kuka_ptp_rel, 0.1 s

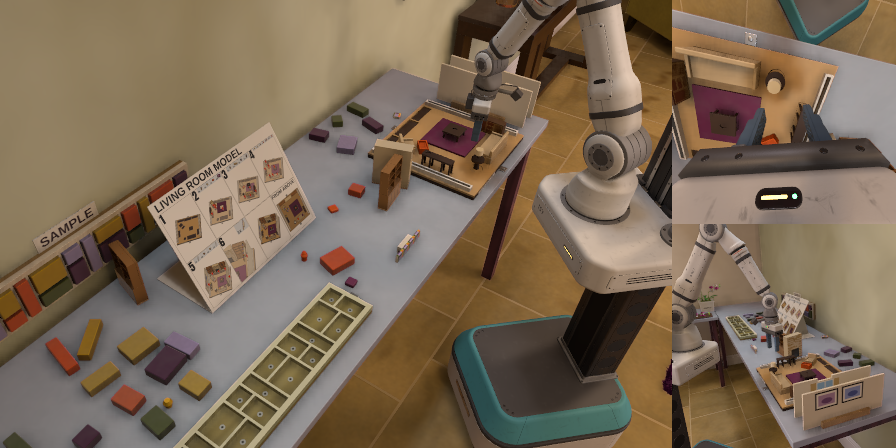R joints 65 25 127 0 28 -38, 230 -374 141, 0 0 -100, 46 89 0, 50. Torso joints 572. Base. Camera 887 983 1102, -13 -72 -68, -99 16 1

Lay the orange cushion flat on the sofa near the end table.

PTP_REL {A1 -3.25, A2 -0.27, A3 -1.27, A4 -0.02, A5 1.45, A6 1.37}
